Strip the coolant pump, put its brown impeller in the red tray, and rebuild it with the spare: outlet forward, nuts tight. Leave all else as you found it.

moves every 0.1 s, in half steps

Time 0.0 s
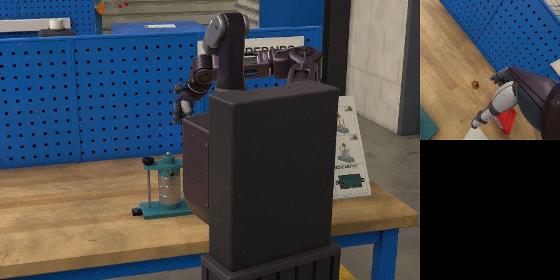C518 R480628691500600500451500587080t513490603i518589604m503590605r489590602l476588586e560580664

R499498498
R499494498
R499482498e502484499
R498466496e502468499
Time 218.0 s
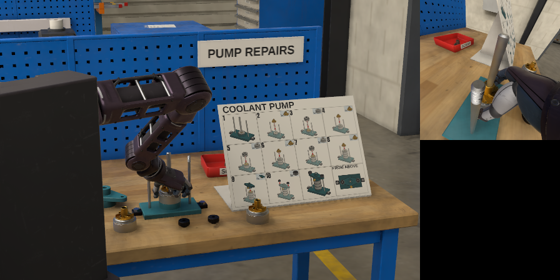C518 R471666657488588546597500526064t513501605i519577606m505577605r492536548l482535543e486581597

R503466480m501503500r500498505l500498505
R506446472r500500504
R506436465r500499503l500500503e530476441
R506436465r500500502l501500501e530476437
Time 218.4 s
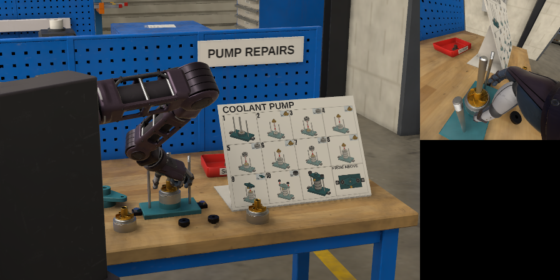C518 R472657652488588546597500526070t513498605i520580606m505580605r492534553l482533548e491577588

R505448470500498500500r500500502l501500501
R501466481500494500500r500500502l500500501
R496482484500486500500l500500501
R493488483500478500500l500500501
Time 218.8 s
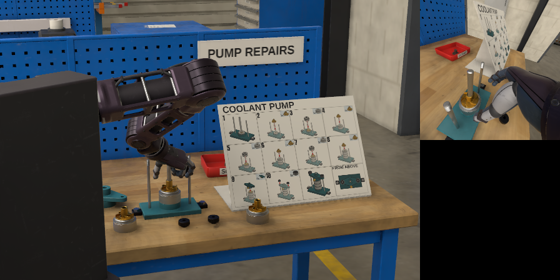C518 R473649647485588545595500530070t513498605i519580606m505580605r492534555l482533549e494573579

R487492480501470502500r500500501
R483498477501466502500
R482504478500466500500
R482508483500472500500
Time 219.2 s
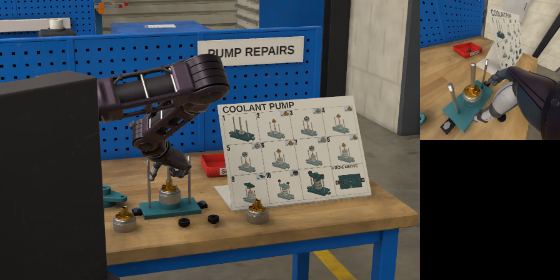C518 R470648643475588541586500551070t513498605i519580606m505580605r492534556l482533550e495570572

R481510485500474500500
R482510487500474500500
R480512488501470502500
R479514486501468502500
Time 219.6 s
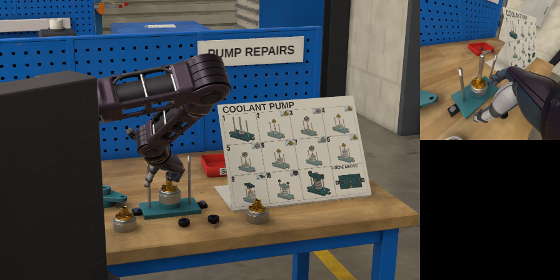C518 R467650640469588537576500565070t513498605i519580605m505580605r492534556l482533550e496569569

R479514486500464500500
R476514485500462500500
R475516484501462502500
R476516485501462502500
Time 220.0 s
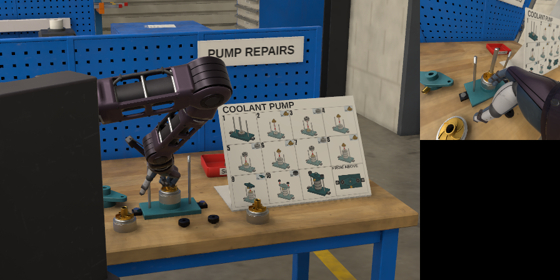C518 R461654636458587526554501584070t513498605i519580605m506580605r492534556l482533550e497571566

R478516484500462500500
R476516485500462500500
R475516484500462500500
R476514485501462502500
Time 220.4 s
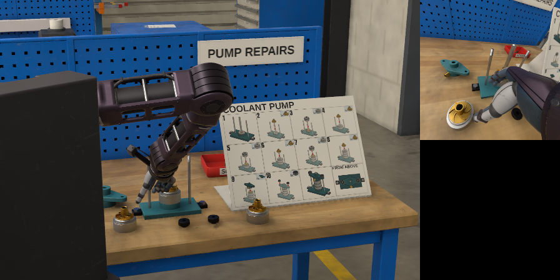C518 R457657633453587514529500596070t513498605i519580605m505580605r492534556l482533550e498573564

R476514485501464502500
R477514487500466500500
R481512490500472500500
R487508493500480500500
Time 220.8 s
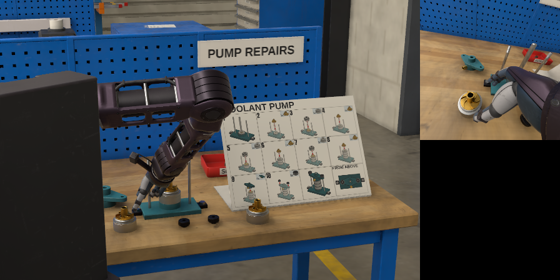C518 R453660630450587503505500600070t513498605i519580605m505580605r492534556l482533550e498577564

R491504496500490500500
hold
R495500498
hold
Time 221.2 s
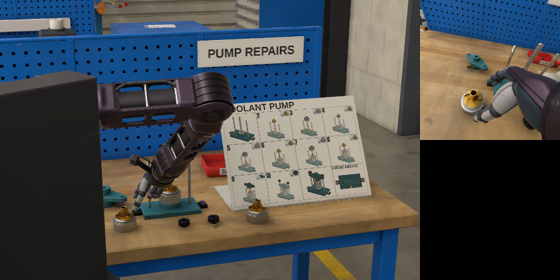C518 R452661629450586500501500600070t513498605i519580605m505580605r492534556l482533550e498578564

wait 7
R496500500
hold
hold
R498500501
hold
R496504500
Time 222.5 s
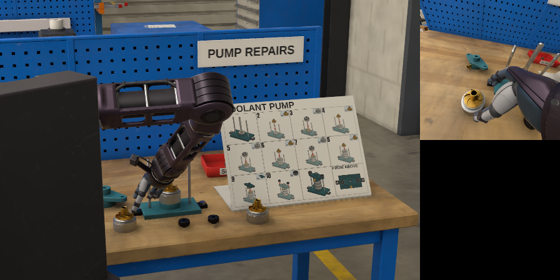C518 R452661629450586500501500600070t513498605i519580605m505580605r492534556l482533550e498578564

R490512498
R482524500
R473538501
R471544502
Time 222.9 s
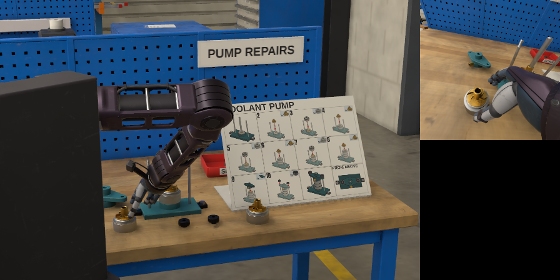C518 R449666629450586500501500600070t513498605i519580605m505580605r492534556l482533550e498583566

R475540500
R479530500t500505500i500496500m500495500
R484522499
R491514500t500505500i500496500m500495500
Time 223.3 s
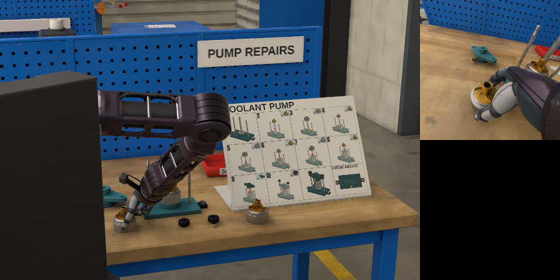C518 R445673629450586500501500600065t513500605i519578606m505578605r492534556l482533550e497590569

R493508499t500504500i500496500m500495500
Rt500505500i500496500m500495500
Ri500496500m500495500
Rt500499500i501496500m499500500
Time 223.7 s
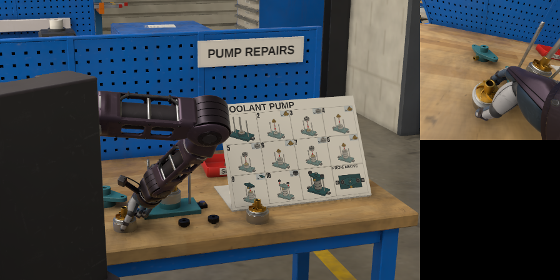C518 R444674629450586500501500600056t513504605i519573605m505573605r492534556l482533550e497591569

R498500501500498500500t500501500i500501500
Rt500510500i500497500m500495499r500500499l500500499
Rt501521499i499492500m500490499r500500497l500500498
Rt501527497i499488499m500487498l501500498
